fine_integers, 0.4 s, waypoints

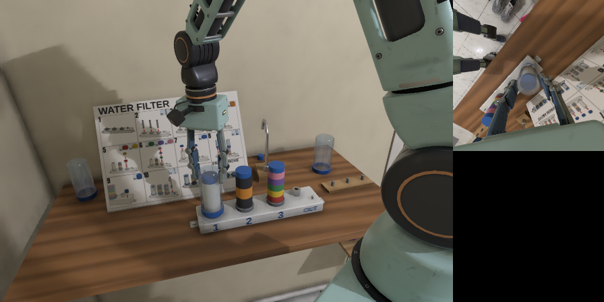R 459 -4 1014, 0 0 -100, 88 47 0, 55. Base. Camera 0 335 1367, 67 -58 -47, -68 -74 -5
45900,-446,101363,16178,26910,-51,5475,0,0,0

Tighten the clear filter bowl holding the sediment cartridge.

45816,-490,101361,23132,21249,-51,4518,-13,-16,0
